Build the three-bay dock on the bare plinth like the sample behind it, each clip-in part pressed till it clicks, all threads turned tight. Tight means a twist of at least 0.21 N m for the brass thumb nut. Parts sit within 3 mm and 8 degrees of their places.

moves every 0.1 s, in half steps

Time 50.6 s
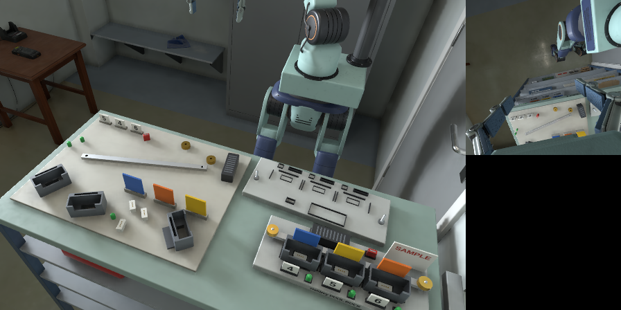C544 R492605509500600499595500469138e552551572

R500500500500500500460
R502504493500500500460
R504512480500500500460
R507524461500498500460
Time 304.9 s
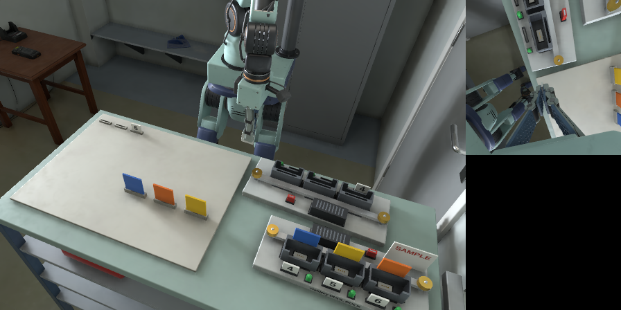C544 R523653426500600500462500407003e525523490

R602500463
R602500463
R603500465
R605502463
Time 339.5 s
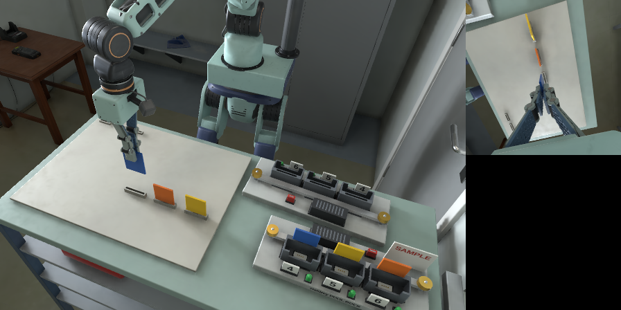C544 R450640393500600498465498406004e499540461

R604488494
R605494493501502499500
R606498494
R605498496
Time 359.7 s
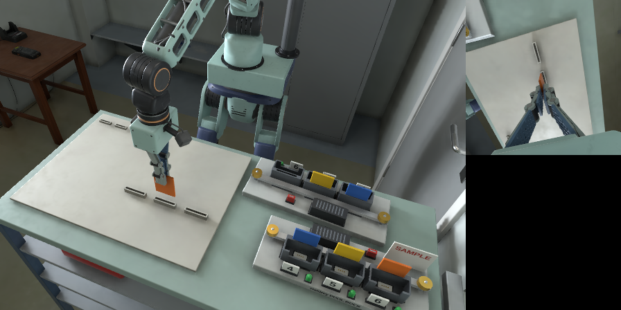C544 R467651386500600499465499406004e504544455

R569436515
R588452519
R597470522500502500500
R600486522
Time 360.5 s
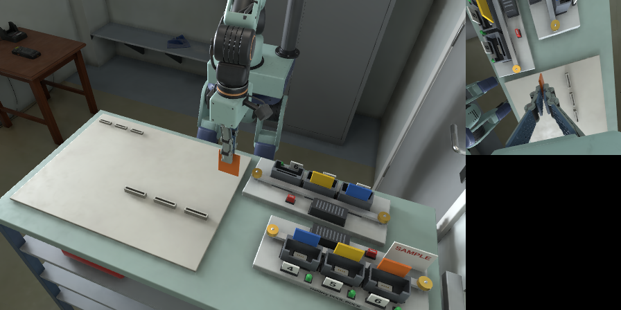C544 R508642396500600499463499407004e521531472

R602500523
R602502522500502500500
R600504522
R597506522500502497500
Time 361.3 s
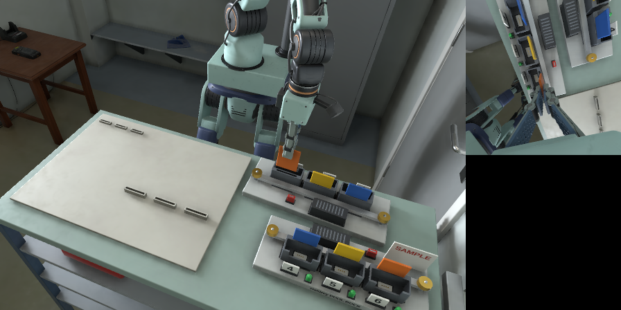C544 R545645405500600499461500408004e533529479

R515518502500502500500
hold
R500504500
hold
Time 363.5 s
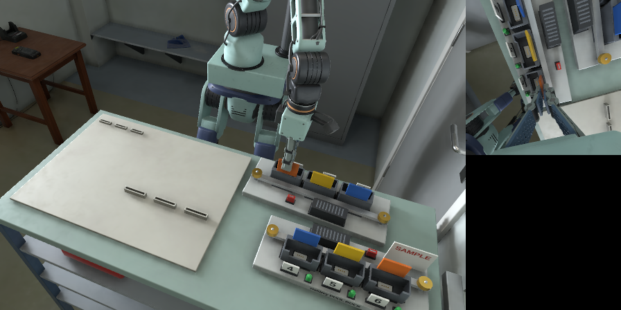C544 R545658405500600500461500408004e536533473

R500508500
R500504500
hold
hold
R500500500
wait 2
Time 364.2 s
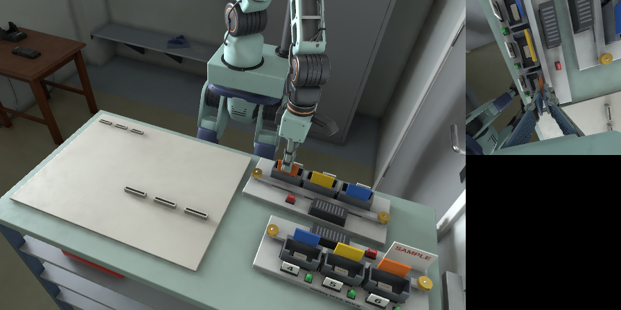C544 R545658405500600499461500408004e536533473

hold
R500500500500500500510
R500500500500500500508
hold
hold
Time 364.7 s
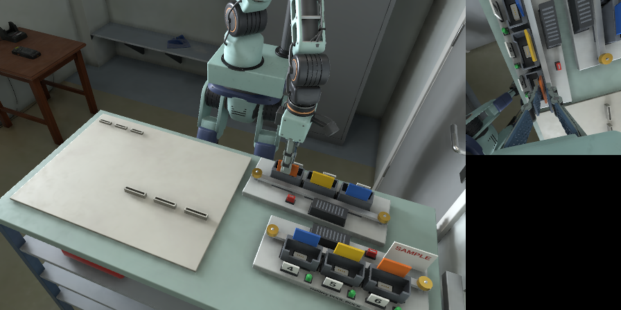C544 R545658405500600499461500408014e536533473

R500496500
R500486500
R500468500
R500440500
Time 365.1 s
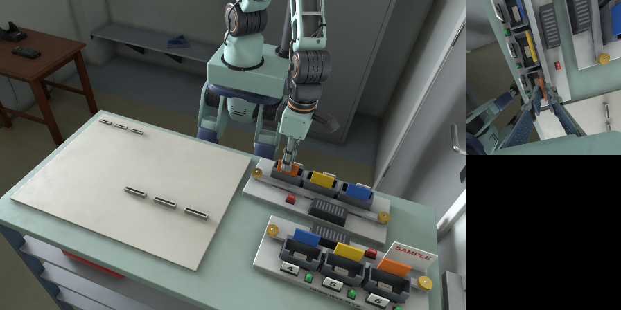C544 R545655405500600499461500408014e535532475

R498418504500500500540
R495406515500500500540
R493406528500500500540
R490414542500500500539
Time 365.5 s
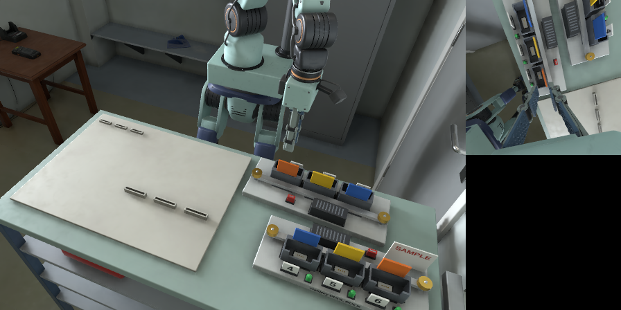C544 R544636408501600499461499408033e530525486

R487430548
R488446543
R492462535
R495476524
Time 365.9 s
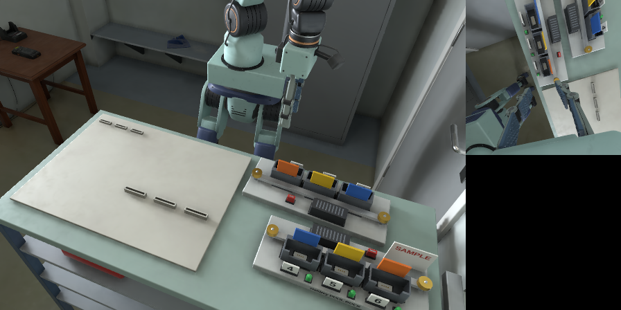C544 R542623418501600498461499408060e524521498

R497488514
R498496507
R500498503
hold
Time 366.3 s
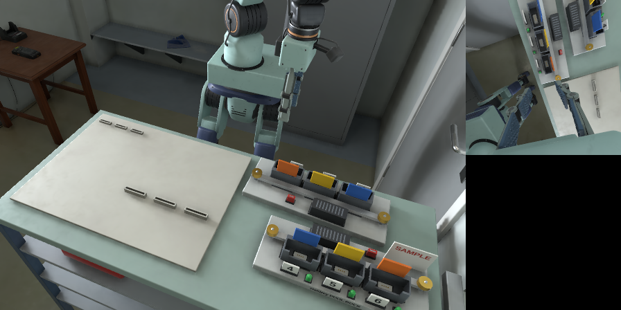C544 R541621420500600499461499408060e523520500

hold
hold
hold
hold
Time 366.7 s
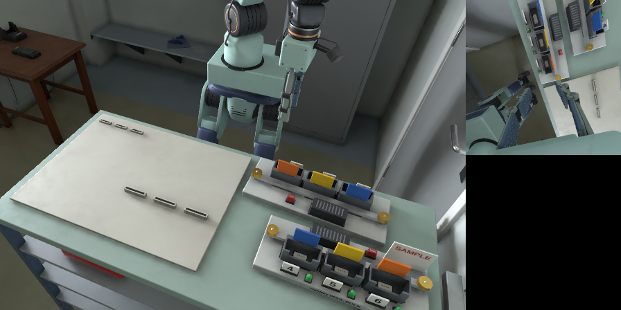C544 R542621420500600499461499408060e523520500

hold
hold
hold
hold
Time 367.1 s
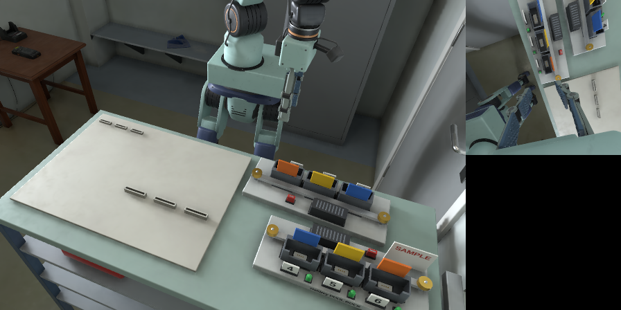C544 R542621420500600499461499408060e523520500

done
